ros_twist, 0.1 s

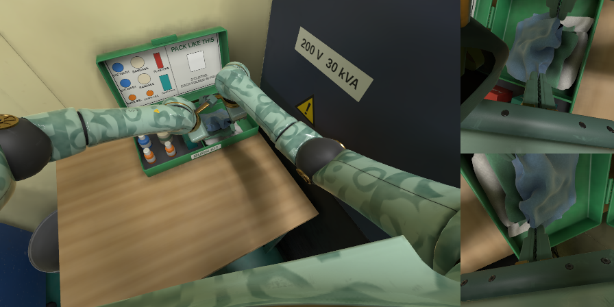R 624 -124 81, 30 -7 -95, 94 20 29, 2. L 603 -18 79, 51 -28 -81, -86 -26 -45, 2. Base. Head -11 56. Camera 124 -14 616, 55 -11 -83, -20 -98 0

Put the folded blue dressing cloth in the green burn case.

right_twist: {linear: {x: -0.028, y: 0.001, z: -0.026}, angular: {x: 0.00, y: 0.14, z: -0.03}}
right_gripper: {position: 0.004}
left_twist: {linear: {x: -0.030, y: -0.009, z: -0.032}, angular: {x: 0.07, y: 0.14, z: 0.00}}
left_gripper: {position: 0.004}
cmd_vel: {linear: {x: 0.000, y: 0.000}, angular: {z: 0.00}}
head: {pan: 0.00, tilt: 0.00}
